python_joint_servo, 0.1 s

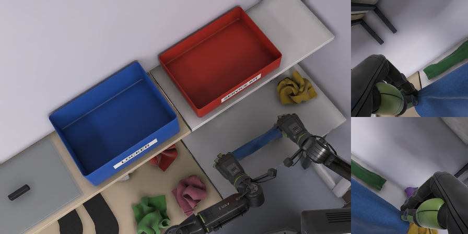R joints 1 27 -14 129 -2 -63 31, 477 -220 164, 45 -1 -89, 89 -1 45, 0, tips 15 42 126, 20 53 126, 2 49 126, -13 47 122, -28 49 109. L joints 64 24 -95 117 -1 -94 95, 480 19 167, 44 0 -90, -90 0 -44, 0, tips 13 -39 125, 19 -51 126, 4 -50 125, -13 -47 122, -28 -49 109. Torso joints 473. Base. Camera 51 321 1932, 36 -13 -92, -55 -83 -10
right.servo_j([0.012, 0.470, -0.240, 2.250, -0.029, -1.105, 0.539])
right.gripper.move(0.000)
right.move_thumb(0.015, 0.042, 0.126)
right.move_index(0.020, 0.053, 0.126)
right.move_middle(0.002, 0.049, 0.126)
right.move_ring(-0.013, 0.047, 0.122)
right.move_little(-0.028, 0.049, 0.109)
left.servo_j([1.116, 0.410, -1.657, 2.044, -0.024, -1.634, 1.651])
left.gripper.move(0.000)
left.move_thumb(0.013, -0.039, 0.125)
left.move_index(0.019, -0.051, 0.126)
left.move_middle(0.004, -0.050, 0.125)
left.move_ring(-0.013, -0.047, 0.122)
left.move_little(-0.028, -0.049, 0.109)
torso.move(0.473)
base.move(0.000, 0.000, 0.000)

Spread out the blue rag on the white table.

right.servo_j([-0.041, 0.467, -0.228, 2.289, -0.081, -1.055, 0.553])
right.move_thumb(0.018, 0.076, 0.110)
right.move_index(0.020, 0.033, 0.118)
right.move_middle(0.005, 0.039, 0.120)
right.move_ring(-0.013, 0.048, 0.122)
left.servo_j([1.111, 0.406, -1.689, 2.080, -0.098, -1.684, 1.672])
left.move_thumb(0.019, -0.072, 0.110)
left.move_index(0.020, -0.032, 0.118)
left.move_middle(0.005, -0.042, 0.121)
left.move_little(-0.028, -0.050, 0.109)
